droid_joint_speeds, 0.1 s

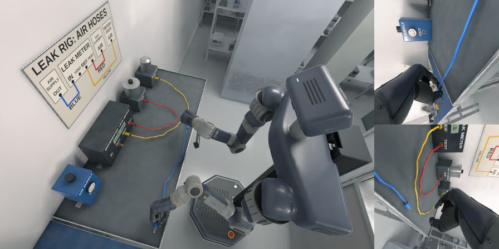R joints -35 13 5 118 -60 -101 -14, 413 -234 110, -4 -77 -64, 100 -6 0, 14, tips 15 26 124, 15 68 125, 6 43 74, -10 41 66, -21 39 59. L joints 27 -1 -36 120 -46 -80 -16, 419 322 62, -1 77 -64, -100 -1 -1, 3, tips 15 -34 124, 17 -59 126, 7 -45 63, -11 -43 55, -22 -42 51. Torso joints 572. Base. Camera 341 411 943, 7 -58 -81, -97 -24 9

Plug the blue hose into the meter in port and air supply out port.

[0.00, -0.30, 0.00, -0.16, 0.14, 0.22, 0.38, 0.86, 0.000, 0.000, 0.000, 0.000, 0.000, 0.000, 0.000, 0.000, 0.000, 0.000, 0.000, 0.000, 0.000, 0.000, 0.000, 0.00, 0.00, 0.00, 0.00, 0.00, 0.00, 0.00, 1.00, 0.000, 0.000, 0.000, 0.000, 0.000, 0.000, 0.000, 0.000, 0.000, 0.000, 0.000, 0.000, 0.000, 0.000, 0.000, 0.000, 0.000, 0.000, 0.00]
